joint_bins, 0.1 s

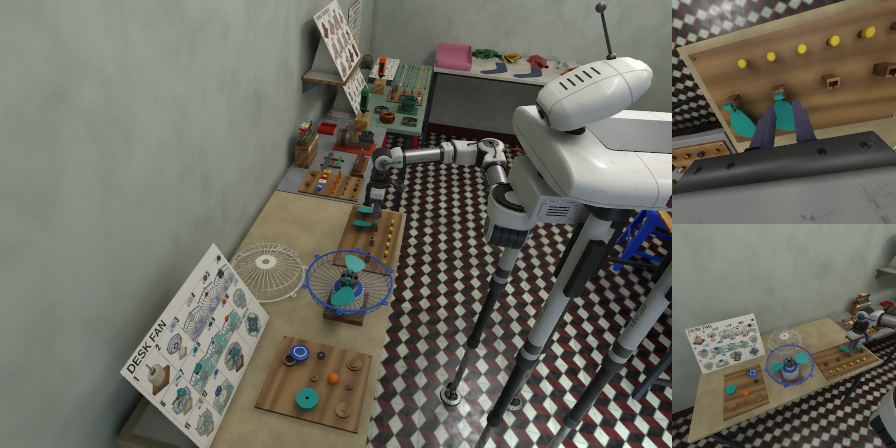R joints 101 97 -96 106 -85 84 16, 560 -363 92, -2 1 -100, 19 98 0, 24. Torso joints 649. Base. Camera 732 970 1044, -1 -79 -61, -100 -2 5

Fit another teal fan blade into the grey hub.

127 126 126 127 126 127 128 55 128 128 128 128
